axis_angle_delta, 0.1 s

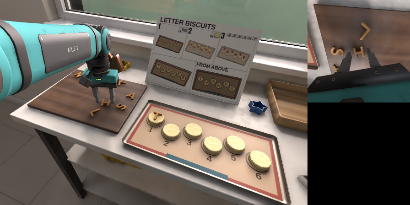R 613 148 36, 0 0 -100, -29 96 0, 45. Camera 204 -164 448, 73 21 -65, 32 -95 4

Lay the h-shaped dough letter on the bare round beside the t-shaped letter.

position: 0.0 0.0 -0.8
